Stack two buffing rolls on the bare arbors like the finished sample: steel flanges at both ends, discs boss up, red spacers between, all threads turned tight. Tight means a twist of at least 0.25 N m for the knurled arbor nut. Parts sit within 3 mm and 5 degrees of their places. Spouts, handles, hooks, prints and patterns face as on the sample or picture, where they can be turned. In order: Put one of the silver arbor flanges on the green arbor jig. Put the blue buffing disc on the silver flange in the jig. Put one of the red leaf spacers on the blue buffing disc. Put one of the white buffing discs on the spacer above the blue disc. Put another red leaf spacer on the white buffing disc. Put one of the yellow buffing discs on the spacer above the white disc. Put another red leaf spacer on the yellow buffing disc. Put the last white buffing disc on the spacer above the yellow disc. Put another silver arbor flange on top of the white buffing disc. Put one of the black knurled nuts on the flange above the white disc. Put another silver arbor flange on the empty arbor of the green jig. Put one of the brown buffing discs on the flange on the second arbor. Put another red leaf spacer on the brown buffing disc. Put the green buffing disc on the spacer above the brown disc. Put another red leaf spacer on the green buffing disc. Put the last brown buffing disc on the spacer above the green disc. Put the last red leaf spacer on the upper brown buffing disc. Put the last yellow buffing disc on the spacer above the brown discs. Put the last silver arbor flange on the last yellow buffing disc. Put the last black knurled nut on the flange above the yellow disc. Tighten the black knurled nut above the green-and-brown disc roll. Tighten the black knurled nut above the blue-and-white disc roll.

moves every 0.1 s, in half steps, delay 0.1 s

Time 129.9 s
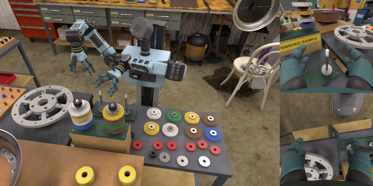C541 R414653479500600500595500470112t519434631i519566631m481566631r481434631e411615553 L451654444440531426422500563098t519557631i519443631m481443631r481557631e550629445

L610460471505506496500
L626480462506506495500
L634490458507508493500
L635496457507508493500
L636498458507508493500
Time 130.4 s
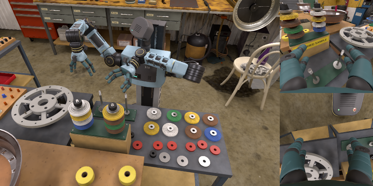C541 R415653479500600500595500470112t519434631i519566631m481566631r481434631e411616553 L475647437437536431426500567098t519557631i519443631m481443631r481558631e581634441

L636502458507506493500e658562540
L636506458509506491500e653568558
L635512457509506491500e646574575
L634520458509506491500
L632528457506506492500
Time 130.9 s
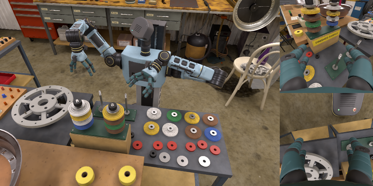C541 R415653479500600500595500470112t519434631i519566631m481566631r481434631e411616553 L503648428436543437430500571098t519557631i519443631m481443631r481558631e613649453

L631536459506506492500
L628542459506508492500
L627546461507508493500
L624550461507506493500
L624552461506506492500
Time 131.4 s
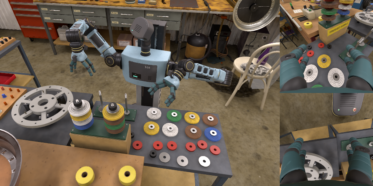C541 R415653479500600500595500470112t519434631i519566631m481566631r481434631e411616553 L528655420434548442434500575099t519557631i519443631m481443631r481558631e629662474

L623554463507506490500e519540590
L624552461507506490500e513538574
L623552463506508492500
L623552463506508492500
L623552463504508491500
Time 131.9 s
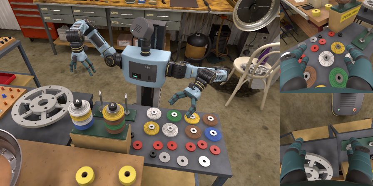C541 R415653479500600500595500470112t519434631i519566631m481566631r481434631e411616553 L557668411434555449438499579099t519557631i519443631m481443631r481558631e634671495

L623552463505506489500
L623552463505506489500
L620552463507506490500e499506494
L615552464506506492500
L602548468504506491500
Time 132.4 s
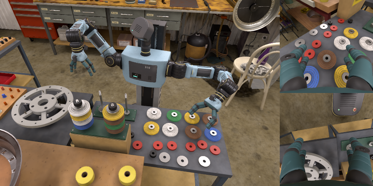C541 R415653479500600500595500470112t519434631i519566631m481566631r481434631e411616553 L581678403434560454442499582099t519557631i519443631m481443631r481558631e634672498

L584546472503504492500
L560538482
L535532489501500496500
L518520496501500496500
L506510499
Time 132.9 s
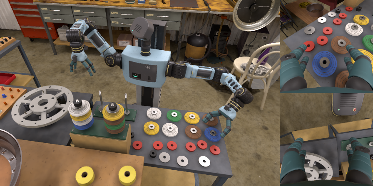C541 R415653479500600500595500470112t519434631i519566631m481566631r481434631e411615553 L599688398435563458445499583099t519557631i519443631m481443631r481558631e634672495

hold
hold
hold
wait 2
L496498502
hold
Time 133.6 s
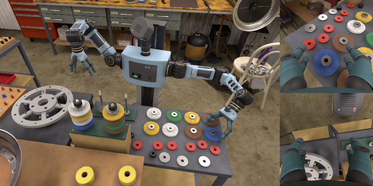C541 R415653479500600500595500470112t519434631i519566631m481566631r481434631e411615553 L599689398436564458445500583099t519557631i519443631m481443631r481558631e634672495

L496498502
hold
hold
L499508502
L499518502
L499532502
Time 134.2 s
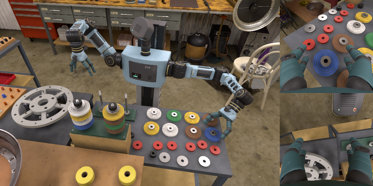C541 R415653479500600500595500470112t519434631i519566631m481566631r481434631e411615553 L599689398436564458445500583099t519557631i519443631m481443631r481558631e634672495

L500540500
L500536500
L500526503t500494500i500506500m500505500r500494500
L500514503t500497501i500506501m500505501r500494501
Lt500485502i500524502m500524502r500476502
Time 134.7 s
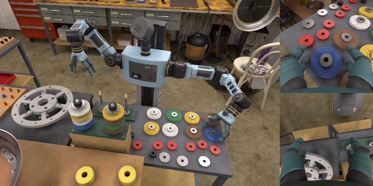C541 R415653479500600500595500470112t519434631i519566631m481566631r481434631e411615553 L599697397436564458445500583094t519555631i519445631m481445631r481555631e634672496

L499502502t500496500i500505500m500504500r500495500
Lt500499499i500502499m500501499r500498499
Lt500501498i500496498m500495498r500505498
Lt500490500i500517499m500516500r500483500
Lt500475498i500539493m500539496r500461495
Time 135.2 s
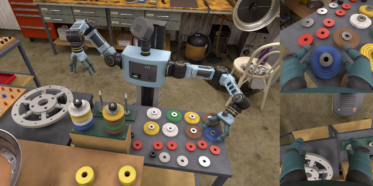C541 R415653479500600500595500470112t519434631i519566631m481566631r481434631e411615553 L599697397436564458445500583079t519549631i519453631m481449631r481550631e634672496

L499498502t500469496i500546488m500548491r500452490
L499488502t500508500i500486500m500502500r500500499
L499472502m500501499
L499444502t500523501m500502499
L496422502r500499500e499498487
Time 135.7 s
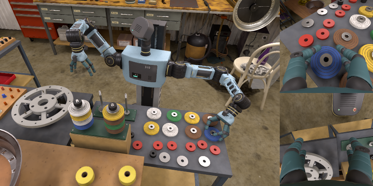C541 R415653479500600500595500470112t519434631i519566631m481566631r481434631e411615553 L599695397436564458445500583062t519542632i519464632m481451631r481549631e634672496

L478404506e498500482
L456398513500498500500m500503500
L425410522500494500500m500504500r500497501
L400430529500492500500r500496501
L381446532499490502500
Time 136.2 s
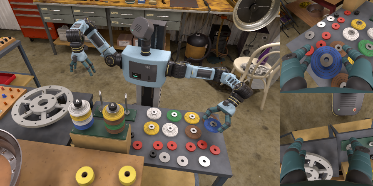C541 R415653479500600500595500470112t519434631i519566631m481566631r481434631e411615553 L593678399437565457444500583078t519548631i519453631m481451630r481550631e634671493

L374454535499492502500m500504501r500495501
L373458537499492502500
L373460537499492502500r500495500
L371460535499492502500m500505501r500494500
L371460535499490502500
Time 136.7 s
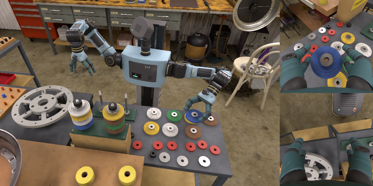C541 R415653479500600500595500470112t519434631i519566631m481566631r481434631e411615553 L567667406440565452438500578078t519548631i519453631m481451631r481549631e634668490

L371458535499492502500
L373458537499492502500
L373458537500492503500m500506500r500494500
L373460537500490503500
L373460537500490503500m500507500e430440395
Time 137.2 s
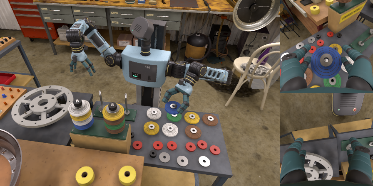C541 R415653479500600500595500470112t519434631i519566631m481566631r481434631e411615553 L537658414444565448432500573078t519548631i519453631m481451631r481548631e626659468

L373462537499490502500r500494501
L373464537499490502500
L373468537499492502500
L370474537499492502500
L370478537499492502500m500507501e375428444
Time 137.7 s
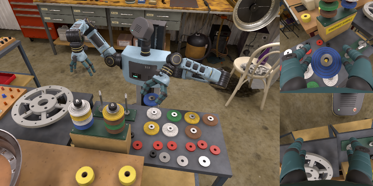C541 R415653479500600500595500470112t519434631i519566631m481566631r481434631e411616553 L512651420448564444427500568078t519548631i519453631m481452631r481548631e610647451

L369484539499490502500e367428459
L370490537499490502500e364434473
L369494539499490502500e360444486
L370500537499490502500e359452497
L370502537500490500500r500493500
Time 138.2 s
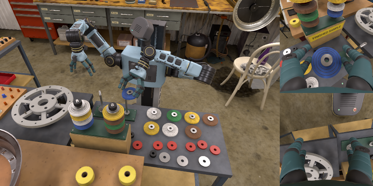C541 R415653479500600500595500470112t519434631i519566631m481566631r481434631e411615553 L484648428452564440422500562078t519548631i519453631m481453631r481548631e582632442

L370502537499492502500
L374504535499492502500m500506500
L382504534499492502500
L401506528499494502500
L420510522500494503500
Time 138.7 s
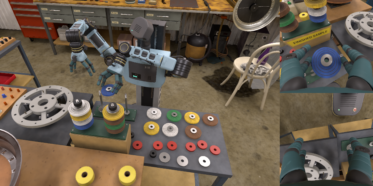C541 R414653479500600500595500470112t519434631i519566631m481566631r481434631e411616553 L456649435457565437417501556078t519548631i519453631m481453631r481547631e551626447

L448512514
L471514506m500505500
L490510503
Lr500495500
hold
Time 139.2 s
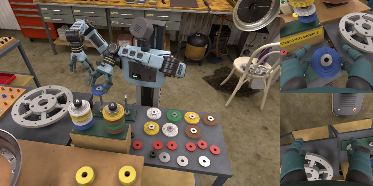C541 R415653479500600500595500470112t519434631i519566631m481566631r481434631e411615553 L444652438459564436416500554078t519548631i519453631m481452631r481547631e539626451

hold
L502498501
hold
L503500500
L502502497
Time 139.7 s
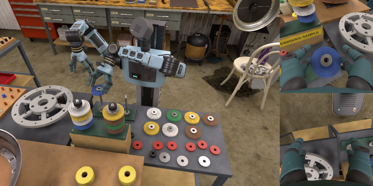C541 R415653479500600500595500470112t519434631i519566631m481566631r481434631e411616553 L444652438458564436416500554078t519548631i519453631m481452631r481547631e539626451

L502506497
L502510497r500496501
L503516500
L503520500
L502528501
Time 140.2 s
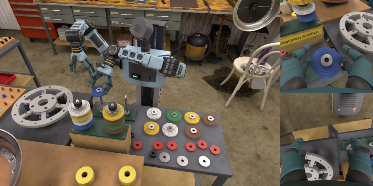C541 R414653479500600500595500470112t519434631i519566631m481566631r481434631e411616553 L444653437458564436416500554078t519548631i519453631m481453631r481547631e540627450

L502542501r500495500
L502560501
L502574501
L503584500m500506501
L502588501
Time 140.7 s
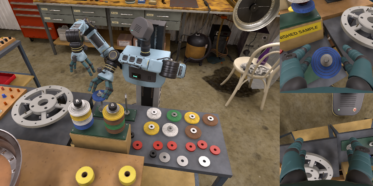C541 R415653479500600500595500470112t519434631i519566631m481566631r481434631e411616553 L444663437458564436416500554078t519548631i519453631m481452631r481548631e539630448

L502586501
L503580502r500494500
L503568502
L502556501m500507500
L502542501
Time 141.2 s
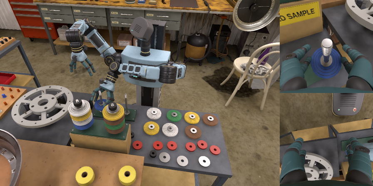C541 R414653479500600500595500470112t519434631i519566631m481566631r481434631e411616553 L444683437458564436416500554078t519548631i519453631m481452631r481547631e537637445

L502528501
L502516501t500509500i500490500m500496501r500505501
L502510501m500495501r500506501
Lm500494501r500507501
Lm500494500r500506500
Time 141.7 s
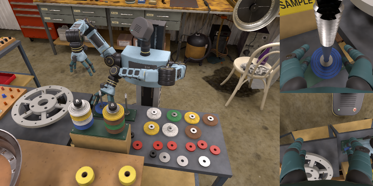C541 R414653479500600500595500470112t519434631i519566631m481566631r481434631e411616553 L444688437458564436416500554093t519555631i519446632m481449632r481552632e536638444

hold
Lm500497499
hold
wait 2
L504500501
L507500500
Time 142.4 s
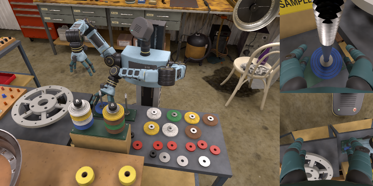C541 R414653479500600500595500470112t519434631i519566631m481566631r481434631e411616553 L444688437458564436416500554097t519556631i519444631m481443631r481557632e536638444

hold
hold
hold
hold
L503486502
L505470506t500493500i500505500m500506500r500495500
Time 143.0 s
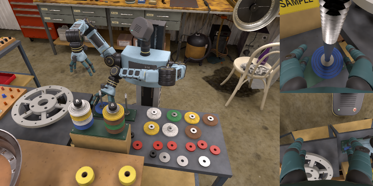C541 R414653479500600500595500470112t519434631i519566631m481566631r481434631e411616553 L445688437458564436416500554097t519556631i519444631m481443631r481557631e537638444

L507440510t500487500i500511500m500512500r500489500
L509416514m500512500
L513396517t500488500i500511500m500512500r500490500
L513390519t500495500i500510499m500505500r500490499
L513388519t500496500i500504500m500505500r500496500
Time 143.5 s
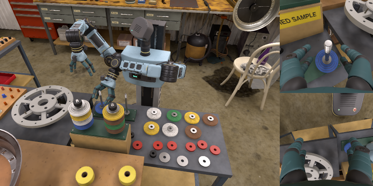C541 R415653479500600500595500470112t519434631i519566631m481566631r481434631e411616553 L446671440458564436416500554068t519541631i519456631m481457631r481544631e540632446

L516388516t500498500i500504500m500504500r500496500
L529394508t500496500i500504500m500505500r500496500
L545406496500502500500t500489499i500516499m500516499r500484499
L572430475500504500500t500496500i500505500m500506500r500495500
L596456456498508499500t500503500i500498500m500499500r500501500
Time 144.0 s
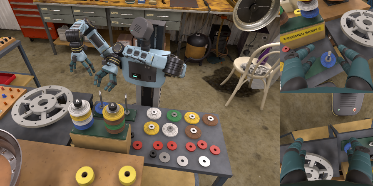C541 R414653479500600500595500470112t519434631i519566631m481566631r481434631e411616553 L453650441458565436417500555049t519533631i519468631m481468631r481533631e547625448

L614480441498508499500
L621494434500508500500i500495500e634528468
L625504432500508500500m500497500e638538476
L625510432500508500500e639548484
L624520434500508500500e637558495
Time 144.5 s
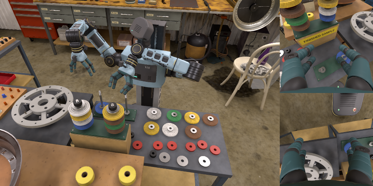C541 R415653479500600500595500470112t519434631i519566631m481566631r481434631e411616553 L475647429453564439420500560061t519539631i519462631m481462631r481538631e569629443

L622526433501508498500
L620536433501508498500
L618542435501508498500
L616548438500508500500
L615552440498508499500
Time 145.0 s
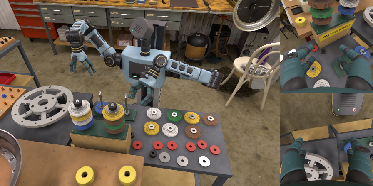C541 R415653479500600500595500470112t519434631i519566631m481566631r481434631e411616553 L501654414449564442424499565062t519539631i519462631m481461631r481538631e598643444

L613554439500508497500
L613554439501508498500
L612554437501508498500
L612554440500508500500
L612556440500508500500
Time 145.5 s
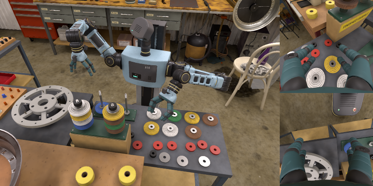C541 R415653479500600500595500470112t519434631i519566631m481566631r481434631e411616553 L525666401446564446429499570062t519539631i519462631m481461631r481538631e618658457

L612556440500508500500
L610556439498508499500
L610554439500508497500
L606554441500508497500
L601552445500506500500
